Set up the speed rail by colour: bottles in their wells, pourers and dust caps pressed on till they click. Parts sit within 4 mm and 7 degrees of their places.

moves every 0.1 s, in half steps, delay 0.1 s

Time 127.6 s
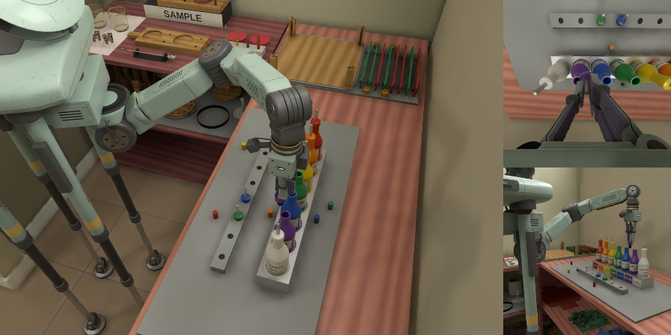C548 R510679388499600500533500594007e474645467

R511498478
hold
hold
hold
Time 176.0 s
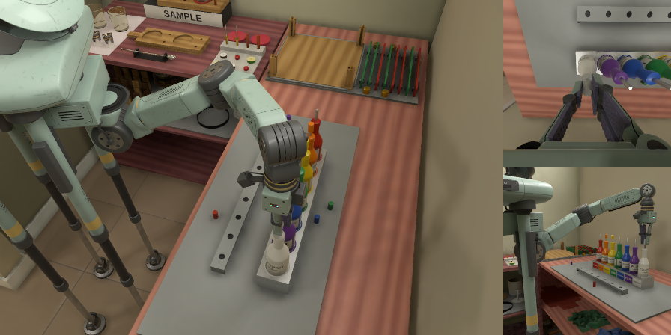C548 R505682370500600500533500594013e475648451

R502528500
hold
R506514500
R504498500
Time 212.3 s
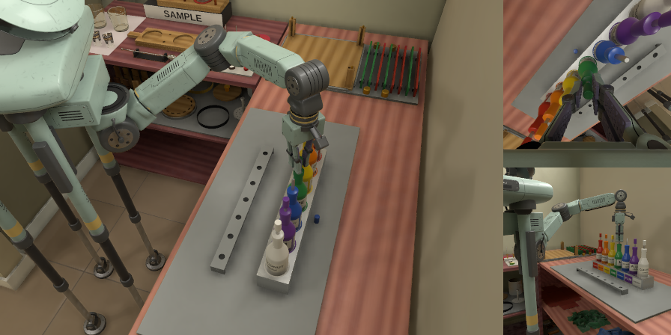C548 R521684418500600500410500456023e470645489

R500500500
hold
hold
hold
R500486500
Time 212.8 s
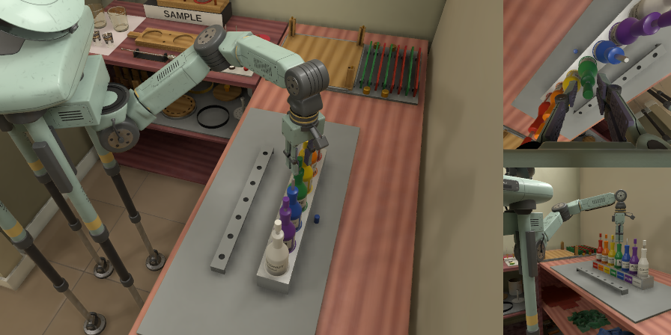C548 R521684418500600500410500456032e470645489

R500470498500498500500
R504468492500492502500
R512478486500484502500
R519490475500474504500
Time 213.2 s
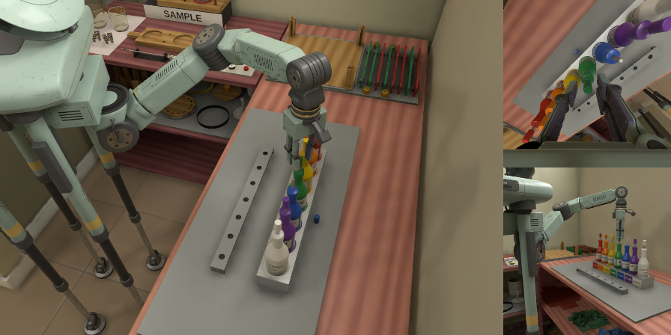C548 R522678416499600500413499451032e470643485

R523504469502466506500
R527522469502464506500
R533538473502464506500
R537556483504462506500
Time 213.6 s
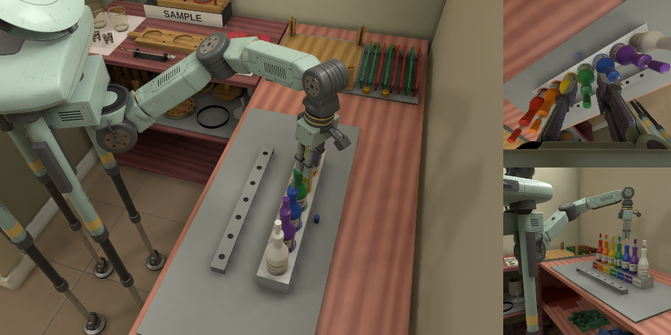C548 R528682410494600501429496430032e473645474

R538572491504462506500
R530582499504464504500
R524590505504464504500
R518592507504464506500
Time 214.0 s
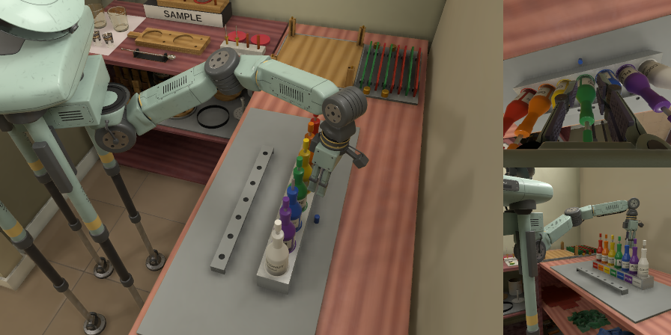C548 R535699410489599502451496413032e478654471

R514592510504462506500
R508584510506464504500
R504570510506468504500
R502556508504474504500
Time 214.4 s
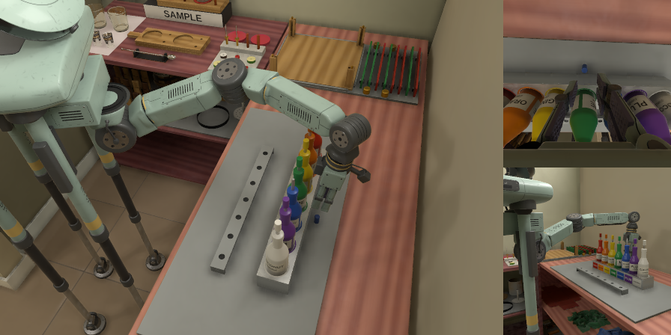C548 R537717412484599503476499403032e481662472

R502536506502484502500
R500520502502492500500
hold
hold
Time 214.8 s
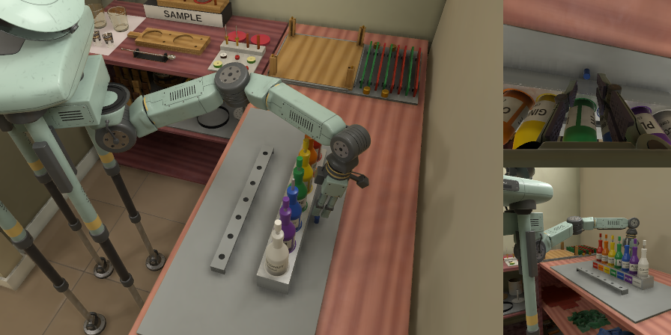C548 R537722412483599503484500401032e481664472

hold
hold
Re494478494
Re488456486
Re485452482
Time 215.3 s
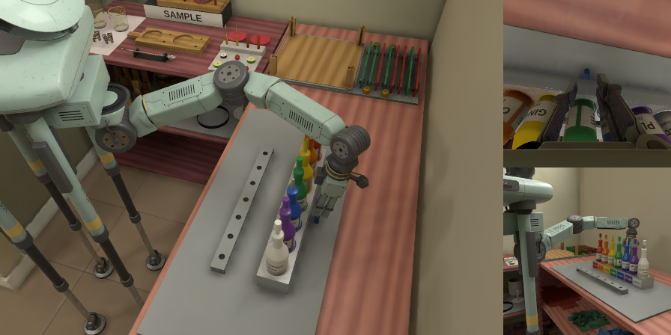C548 R537722412483599503484500401032e480659471

Re485456480
Re483458478
Re483460475
Re483464473
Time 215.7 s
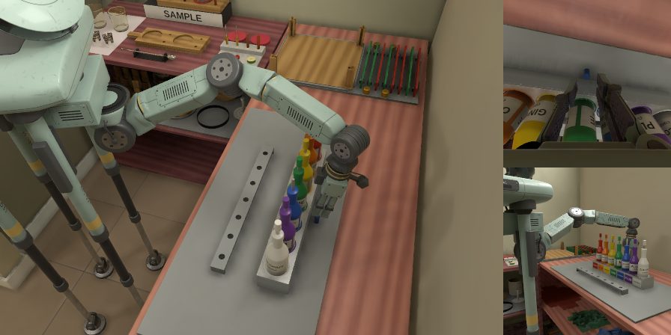C548 R537722412483599503484500401032e477650466

Re483466471
Re487474474
hold
hold
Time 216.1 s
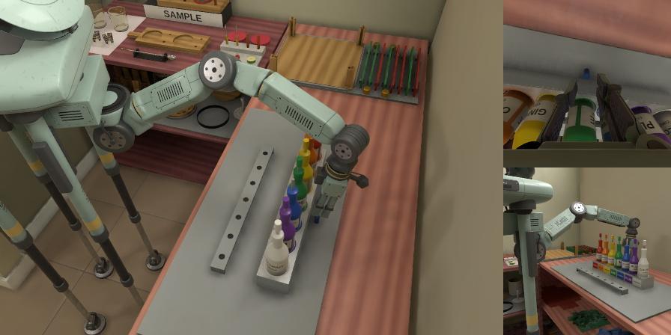C548 R537722412483599503484500401032e474645461

hold
R500522502
R502544502e514528514
R502554502e519538519
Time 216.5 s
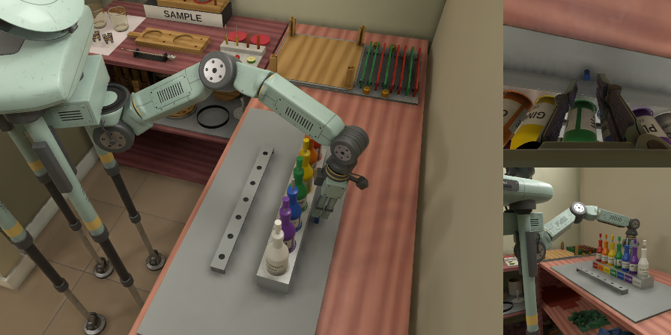C548 R537727412483599503484500401032e476648463

R500550500e517536518
R500540500e514530512
R500528500e510522510
R500516500e504510506
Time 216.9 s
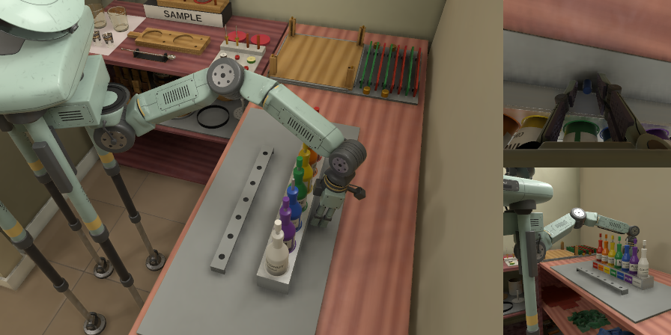C548 R537736413483598503484500401032e479655466

hold
hold
hold
R500500500500500500467
hold
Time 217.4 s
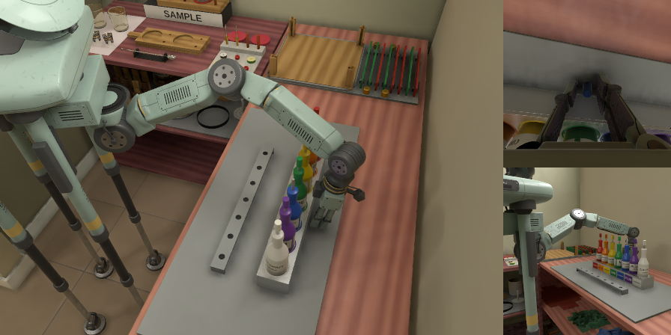C548 R537737412483599503484500401032e479655466

hold
hold
hold
hold
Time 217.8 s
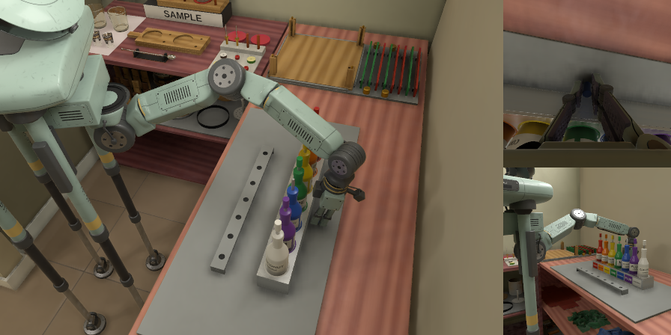C548 R537736413483599503484500401015e479655466

hold
hold
hold
hold
R500478500e500500506
